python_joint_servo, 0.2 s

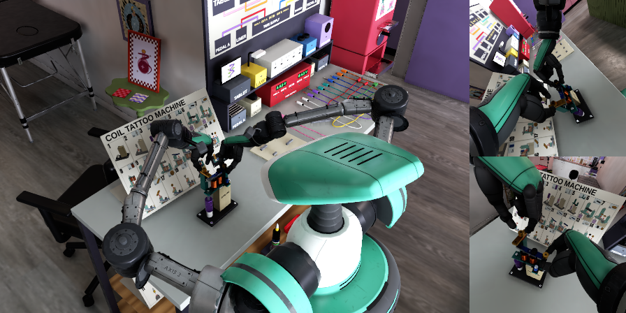R joints -36 111 43 128 79 -38 70, 467 -149 1062, 2 44 -90, 100 4 4, 3, tips 16 33 125, 16 58 126, 7 45 63, -10 43 56, -22 41 51. L joints 98 23 -76 84 107 -69 -24, 485 -74 1116, 0 -5 -100, -9 100 -5, 10, tips 15 -29 124, 15 -64 125, 6 -44 74, -10 -41 66, -21 -39 59. Torso joints 277. Base. Camera -223 566 1950, 51 -56 -65, -74 -67 0
right.servo_j([-0.624, 1.934, 0.747, 2.237, 1.381, -0.667, 1.223])
right.gripper.move(0.003)
right.move_thumb(0.016, 0.033, 0.125)
right.move_index(0.016, 0.058, 0.126)
right.move_middle(0.007, 0.045, 0.063)
right.move_ring(-0.010, 0.043, 0.056)
right.move_little(-0.022, 0.041, 0.051)
left.servo_j([1.718, 0.394, -1.332, 1.467, 1.871, -1.199, -0.412])
left.gripper.move(0.010)
left.move_thumb(0.015, -0.029, 0.124)
left.move_index(0.015, -0.064, 0.125)
left.move_middle(0.006, -0.044, 0.074)
left.move_ring(-0.010, -0.041, 0.066)
left.move_little(-0.021, -0.039, 0.059)
torso.move(0.277)
base.move(0.000, 0.000, 0.000)

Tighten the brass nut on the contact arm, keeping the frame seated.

right.gripper.move(0.000)
right.move_thumb(0.019, 0.056, 0.116)
right.move_index(0.020, 0.035, 0.116)
right.move_middle(0.007, 0.045, 0.064)
right.move_ring(-0.011, 0.043, 0.057)
right.move_little(-0.021, 0.041, 0.051)
left.servo_j([1.715, 0.401, -1.346, 1.477, 1.872, -1.177, -0.417])
left.move_ring(-0.010, -0.041, 0.065)
left.move_little(-0.021, -0.040, 0.059)
